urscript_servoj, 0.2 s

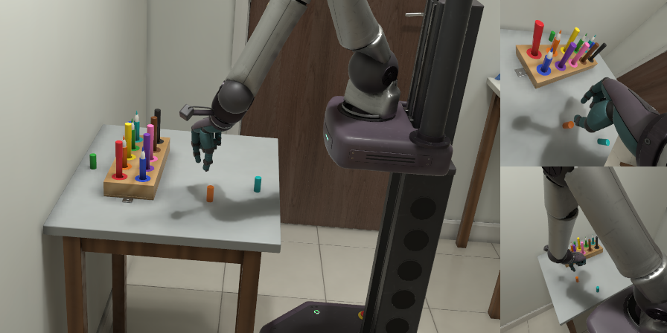R joints -37 36 -11 119 -56 38 138, 444 76 96, 1 0 -100, 50 -87 0, 16, tips 15 25 125, 16 69 125, 6 44 74, -10 40 66, -22 40 59. Torso joints 701. Base. Camera 344 1515 790, -1 -90 -44, -100 -3 8
servoj([-0.6532, 0.6338, -0.1895, 2.0770, -0.9718, 0.6686, 2.4029])
rq_move(212)
set_thumb([0.015, 0.025, 0.125])
set_index([0.016, 0.069, 0.125])
set_middle([0.006, 0.044, 0.074])
set_ring([-0.010, 0.040, 0.066])
set_little([-0.022, 0.040, 0.059])
set_torso([0.701])
set_base([0.000, 0.000, 0.0000])

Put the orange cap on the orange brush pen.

servoj([-0.7268, 0.7113, -0.1955, 2.1079, -0.9990, 0.6197, 2.5393])
rq_move(213)
set_thumb([0.015, 0.025, 0.124])
set_index([0.015, 0.069, 0.125])
set_middle([0.006, 0.044, 0.073])
set_ring([-0.010, 0.040, 0.065])
set_little([-0.021, 0.040, 0.059])
